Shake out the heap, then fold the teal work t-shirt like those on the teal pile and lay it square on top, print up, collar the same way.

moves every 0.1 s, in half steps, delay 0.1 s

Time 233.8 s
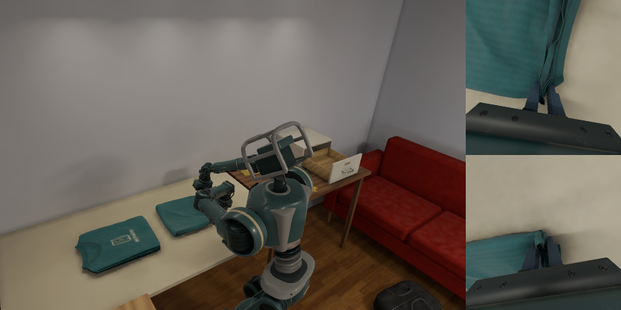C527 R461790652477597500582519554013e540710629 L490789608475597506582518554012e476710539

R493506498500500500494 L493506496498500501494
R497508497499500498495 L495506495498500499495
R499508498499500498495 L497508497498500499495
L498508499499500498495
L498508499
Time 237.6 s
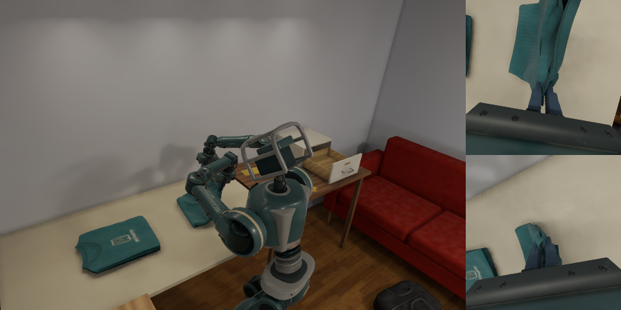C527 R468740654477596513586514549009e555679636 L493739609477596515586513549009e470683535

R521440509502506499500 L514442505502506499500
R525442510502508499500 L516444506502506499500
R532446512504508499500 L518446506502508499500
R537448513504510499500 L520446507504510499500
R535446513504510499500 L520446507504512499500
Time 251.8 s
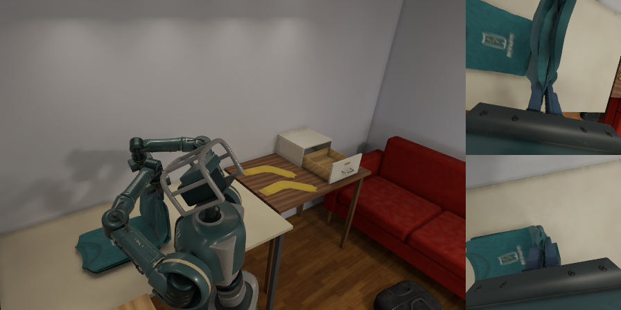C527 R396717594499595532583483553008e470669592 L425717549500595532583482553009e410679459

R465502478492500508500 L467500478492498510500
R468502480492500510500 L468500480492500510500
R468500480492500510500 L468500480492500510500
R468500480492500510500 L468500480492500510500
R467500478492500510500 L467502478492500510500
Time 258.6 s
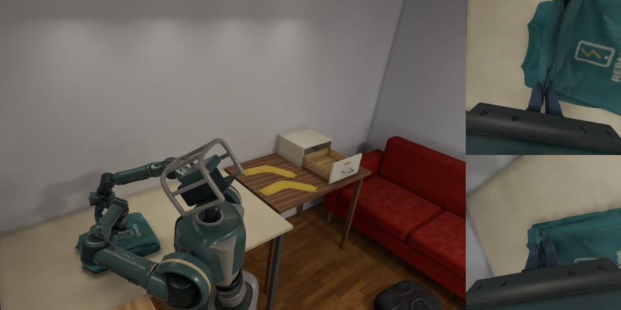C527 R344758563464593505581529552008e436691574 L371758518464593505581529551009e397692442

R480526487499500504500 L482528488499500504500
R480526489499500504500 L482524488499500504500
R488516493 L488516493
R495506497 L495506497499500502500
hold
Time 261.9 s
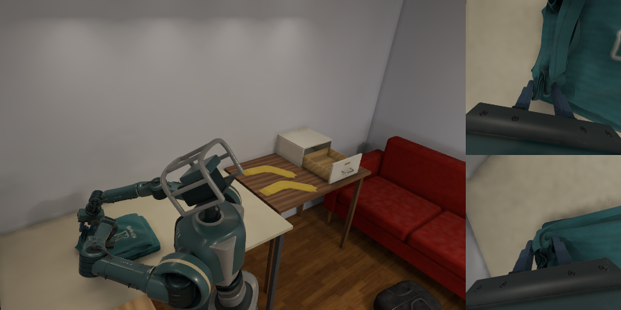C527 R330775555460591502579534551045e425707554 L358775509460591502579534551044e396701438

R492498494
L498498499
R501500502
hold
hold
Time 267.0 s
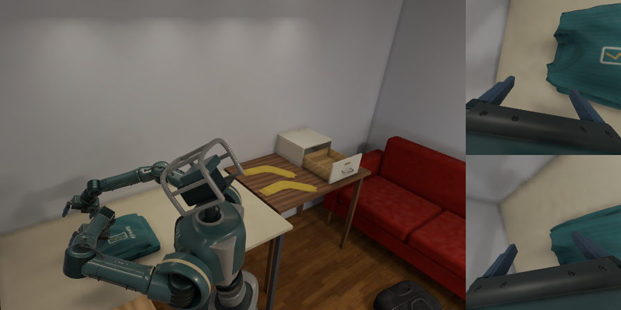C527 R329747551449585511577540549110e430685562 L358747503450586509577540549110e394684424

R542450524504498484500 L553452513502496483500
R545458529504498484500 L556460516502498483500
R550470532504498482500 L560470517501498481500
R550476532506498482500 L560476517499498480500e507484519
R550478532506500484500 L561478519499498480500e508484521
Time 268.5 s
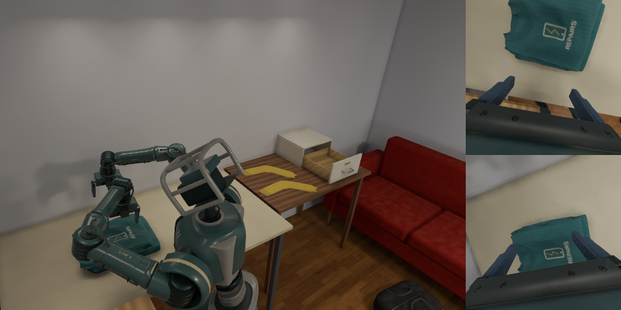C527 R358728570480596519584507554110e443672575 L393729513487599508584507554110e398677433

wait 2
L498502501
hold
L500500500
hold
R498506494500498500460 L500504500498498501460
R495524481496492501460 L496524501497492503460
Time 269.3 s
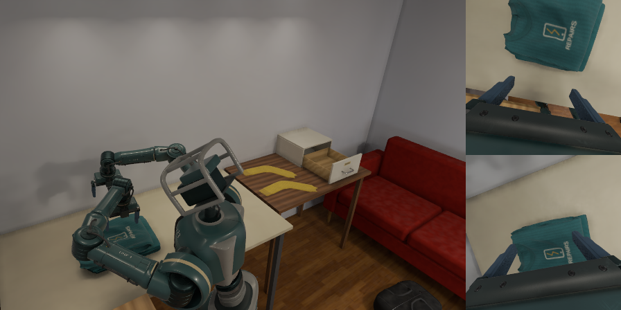C527 R358729570480596519584507554110e443672575 L393729513487599508584507554105e398677433

R491542467492486500460 L494542502495488505460
R490550461490486501460 L496550501495486505460
R489550459488484501463 L496548501493486504468
R492548461488484501500 L496548501493486504500
R492550461490486501500 L494548502493486506500
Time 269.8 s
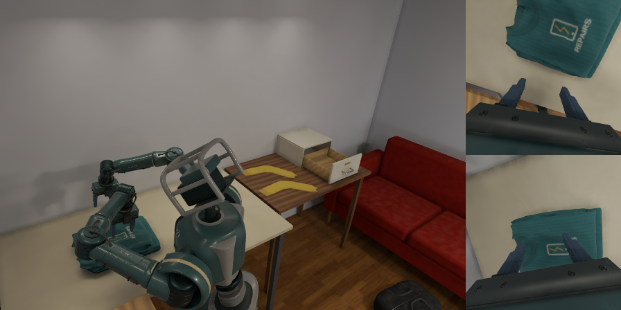C527 R356741560477597507576513564066e441679575 L392741513482598500576514563060e398681438

R491548459490486501500 L494548502493486506500
R489548459488484501500 L496548501493486504500
R490548461488484503500 L496548501495484503500
R492550461488486503500 L496550501495486505500
R491548459490486501500 L494548500493486506500
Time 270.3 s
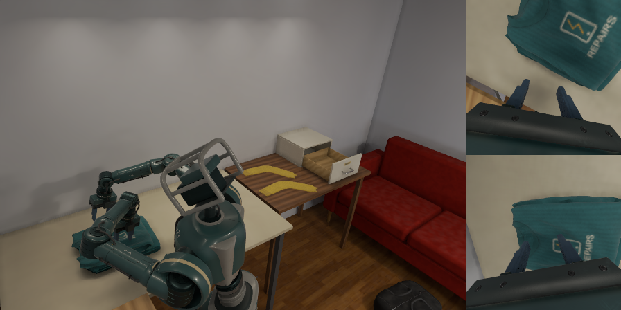C527 R353754549476597494566521572056e437687574 L391754513478597492567521572055e399686444

R491542465490486501500 L496542501495488503500
R495524481 L498524501497492503500
hold
hold
hold
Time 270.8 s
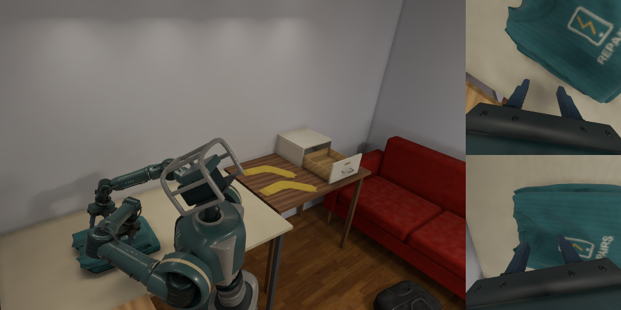C527 R352760545476596489562524575056e436691573 L391760513476596488562525575055e400689447

hold
hold
hold
R501502502
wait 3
B500500498
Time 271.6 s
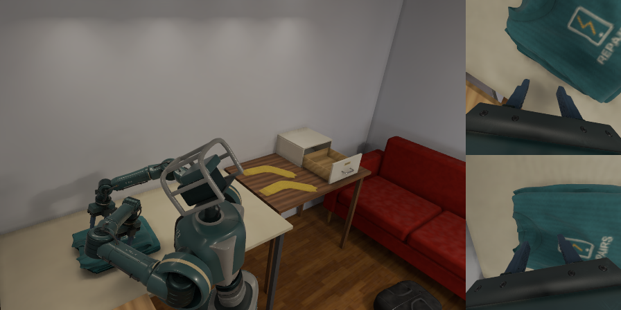C527 R352760545476596489562524575056e436691573 L390759513476596488562525575055e400689447

B499499487
B498497470
B497495453
B496494441
B495494435
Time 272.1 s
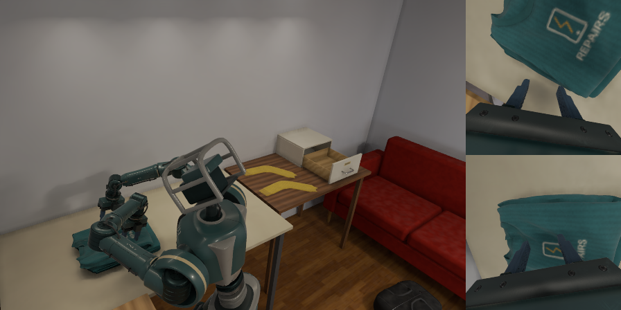C527 R365760564475596492571524566056e451691581 L399760527475596491570525567055e400689460

B495494436
B496495443
R499500498 B497496456
B499498473
hold
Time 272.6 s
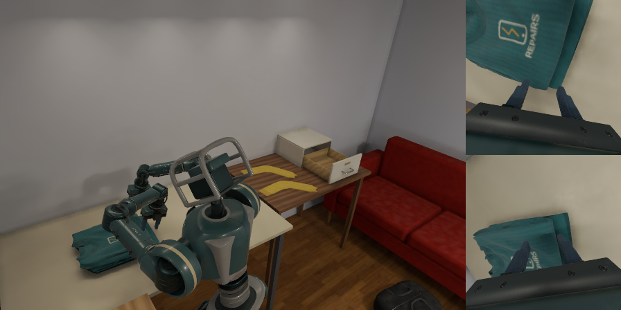C527 R387760588474596496582524552056e475691589 L414759546474596495581525552055e403689480

hold
hold
hold
hold
R498510499501500498481 L498512499501500498481
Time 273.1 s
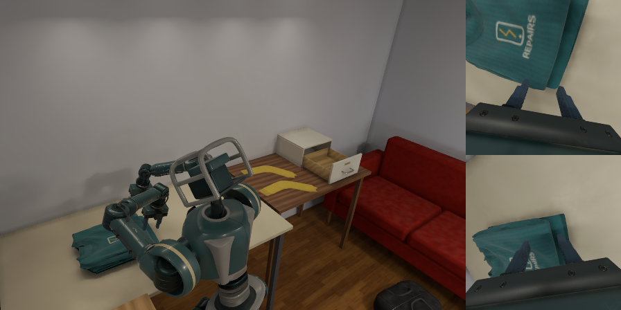C527 R387760588474596496582524552056e475691589 L414759546474596495581525553055e402689480

R497522495503500495500 L495522495505500495500
R496528493504500493500 L492528494504500493500
R495526495504500493500 L492528494504500493500
R495526495504500493500 L493528496504500493500
R497528495504498493500 L493526496506500492500
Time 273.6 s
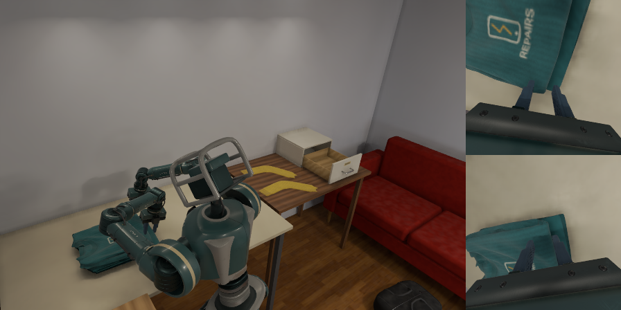C527 R386766586480598500583518553037e470694585 L412766544480598499583518553036e399693476

R497526495504498493500 L493526496504500493500
R497524497504500493500 L493528496504500493500
R497528497504500493500 L495528497505500495500
R498530499505500495500 L498528499505500495500
R498528501505500495500 L502528499505500495500
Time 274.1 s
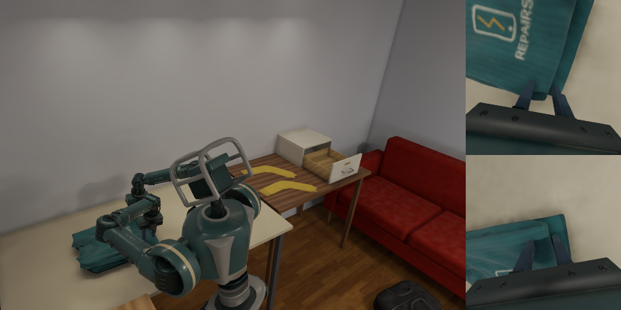C527 R385774585486599503583510554037e465698581 L411774544486599503584510554036e396698473

R500528500503500495500 L500528500505500495500
R500524500 L500522500
R501518502 L498516501
R500514500 L501512502
R500514500 L501512502
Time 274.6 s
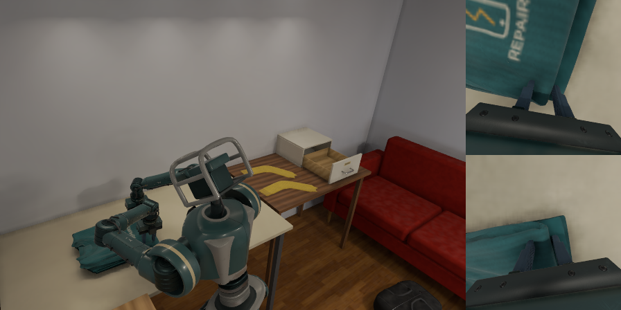C527 R385779586488599504584508554037e463701579 L411779544488599505584507554036e396702472

R500514500 L500512500
R500514500 L500512500
L500510500
R500510500501500498500 L500508500499500498500
hold
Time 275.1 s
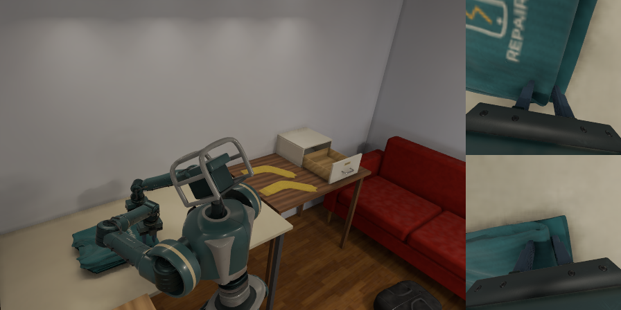C527 R385780585488599505584508554037e463702579 L411780544488599505584508554036e396702473

hold
R501510502495500505500 L498510501495498505500
R501510502492500510495 L498510501490498511495
R498510501492500510500 L498510499490500511500
R496510499494502508490 L495508497494500508490
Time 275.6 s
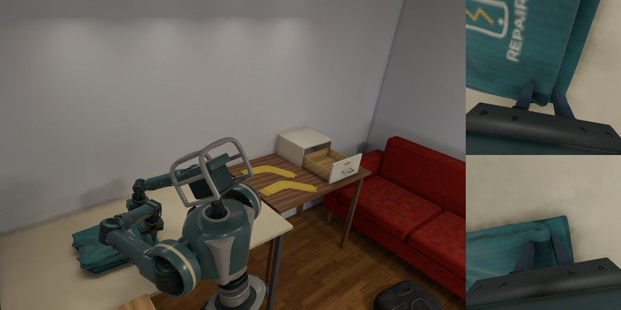C527 R385780585482598501583515554032e466702581 L410780544482598500583515554032e399702476

R498510499495502505500 L495508497497500505500
R498510501497500505493 L495508497497500503493
R496508499499500502500 L495508495497500503500
R495508497499500502494 L495508495497500503493
R495508497499500502500 L493506496497500503500
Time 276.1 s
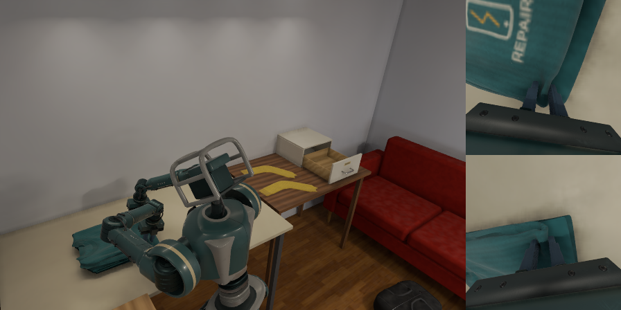C527 R384780585477597498582521553018e467703583 L409780543477597498582521553017e400701477

R495508495499500502491 L493508496499500502492
R495508495498500501491 L493508496498500501492
R495510495498500499495 L493508496498500501494
R495510495499500498495 L493508496500498500495
R497512497
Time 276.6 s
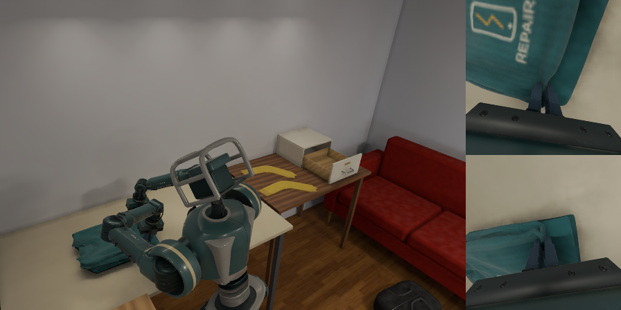C527 R383780584476597497582522553007e467703583 L409780542476597497582522553008e399701477

hold
L495510495498500499500
hold
hold
hold
R498506499 L495506497
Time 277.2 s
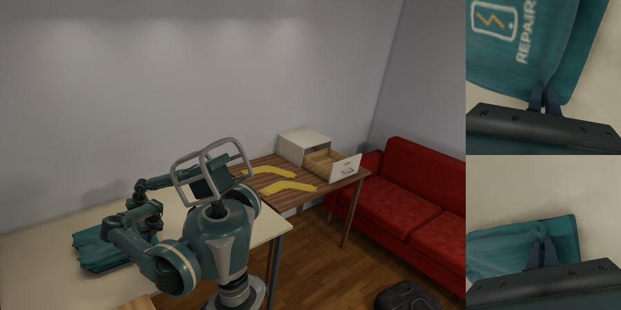C527 R382780584476597497582522553007e467703582 L409780542477597497582521553008e399701477

R498502499499498498500 L495502497
R498498499 L495498497
R498494499 L495496497
R498492501501500498500 L499492498499500498500
R501490502 L502490499501500498500
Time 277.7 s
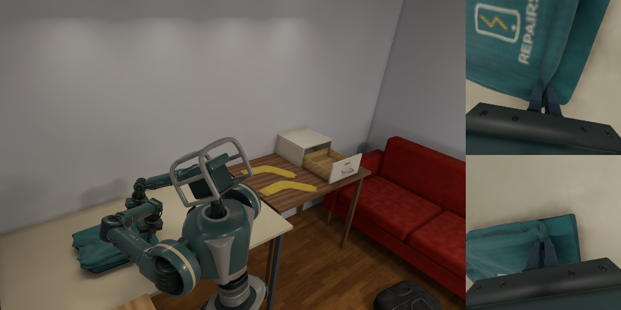C527 R382778584477597497582520553007e466702582 L408778542477597497582521553007e399700476

R502488501501500498500 L502490499501500498500
R503488503501500498500 L502490501501500498500
R502488501501500498500 L502488501501500498500
R502490501501500498500 L502488501501500498500
R505492503501500498500 L507492504501500498500
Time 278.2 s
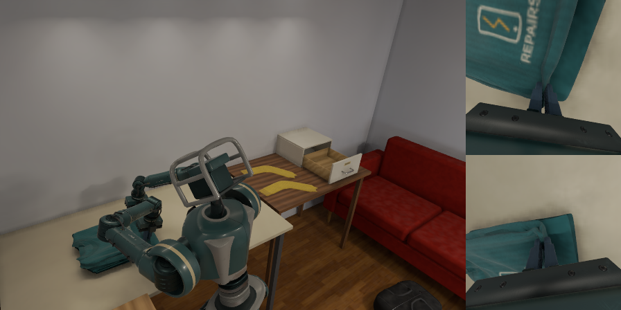C527 R383775584480598498582518554007e466700582 L409775542479598498582518554007e398698475

R508496506501500498500 L510496506
R510500508 L510498508
R510500508501500498500 L510500508501500498500
R510498508 L510500508
R510498508 L510498506
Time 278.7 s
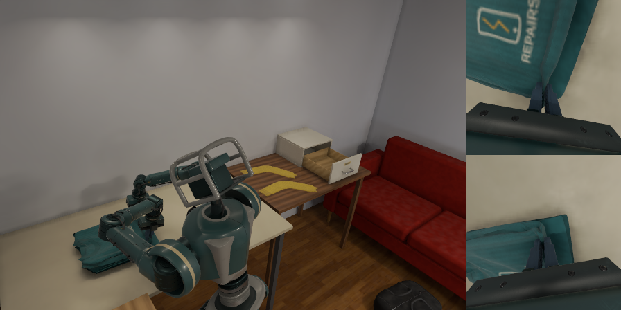C527 R385775586482598499583516554007e467699583 L411774544481598499583517554007e399698476

R510500508 L512500505
R510502506501500498500 L510500508501500498500
R510502506 L510502508
R510502506 L510502506
R512502507 L510502506
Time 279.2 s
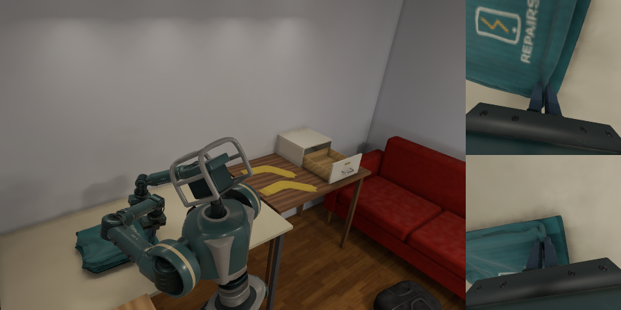C527 R388775587483598500583515554007e469698585 L414774546482598500583515554007e400699478

R510502508501500498500 L510502506
L507502504501500498500
hold
hold
R502500499
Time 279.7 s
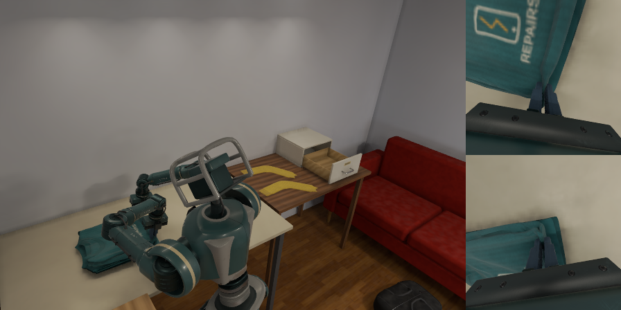C527 R389775588484599501583513554007e470698585 L415775546483599501583514554007e400699478

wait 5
R499500498
hold
hold
hold
R501506502502500499500 L502508501502500499500
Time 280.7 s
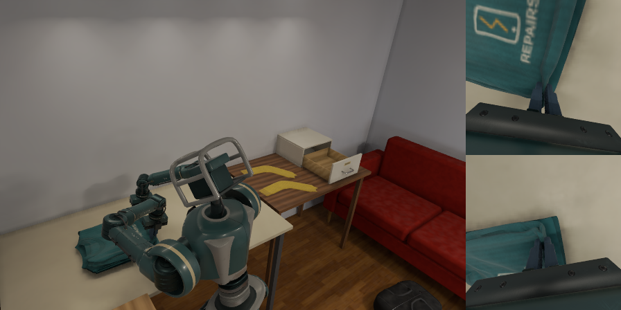C527 R389775588484599501583513554007e470698586 L415775546483599500583514554007e400699478

R503512503504500499500 L505514503503500497500
R505516505 L505518503503500497500
R505516505503500497516 L503516503503500497515
L503510503
R502504501499500498519 L504504501501500498524
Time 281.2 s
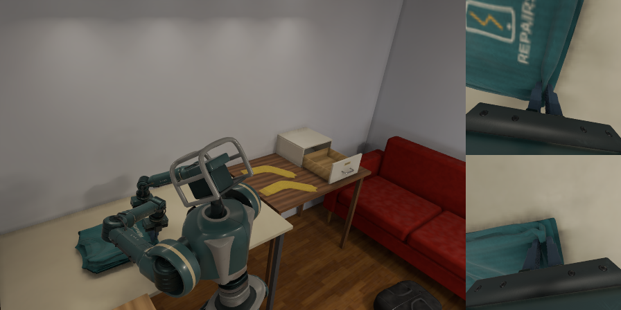C527 R390778589485599503583511554023e469699585 L416778547485599503583511554018e400702478

R507500504499500498500 L507500504
R510500508501500498515 L510500508501500498519
R512498507503500497500 L513500509503500495500
R513498509503500497500 L512498507
R515496508 L513496509
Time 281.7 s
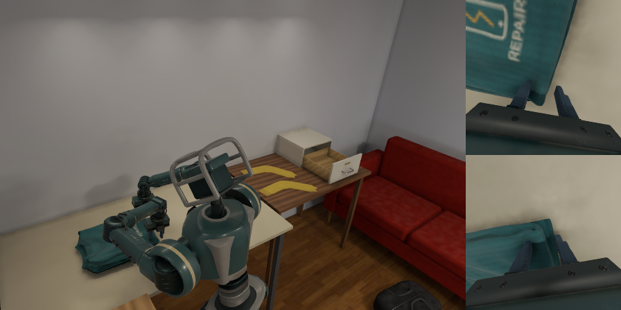C527 R393778591487599505583508555046e471698586 L419778549488599505584508554046e401702478

R515494508 L515492510
R510484508 L512482507
R505472503 L505472503
R499460498502500499500 L499462498502500499500
R498456499504500501500 L497456497504500501500
